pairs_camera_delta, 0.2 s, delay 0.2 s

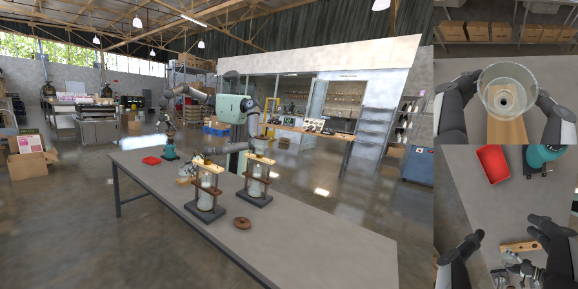R -444 -112 1517, -5 96 26, 74 -14 66, 76, tips 0 -47 145, 23 46 146, 0 46 147, -23 101 131. L -233 185 1326, -74 56 -38, -59 -26 77, 84, tips 0 53 145, 23 -46 147, 0 -48 147, -23 -86 142. Base. Camera 640, 7 -96 -25

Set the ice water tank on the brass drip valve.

R: position x=+0 y=+0 z=+0 rotation rx=+0.1 ry=+0.0 rz=+0.0 grip=+1 thumb thumb_x=+0 thumb_y=+0 thumb_z=+0 index index_x=+0 index_y=+0 index_z=+0 middle middle_x=+0 middle_y=+0 middle_z=+0 ring ring_x=+0 ring_y=+2 ring_z=-2 | L: position x=+0 y=-4 z=-1 rotation rx=+0.0 ry=+0.0 rz=-0.1 grip=-15 thumb thumb_x=+0 thumb_y=-13 thumb_z=+1 index index_x=+0 index_y=+10 index_z=+0 middle middle_x=+0 middle_y=+12 middle_z=+0 ring ring_x=+0 ring_y=+5 ring_z=+3 | base forward=+0 left=+0 turn_left=+0.0
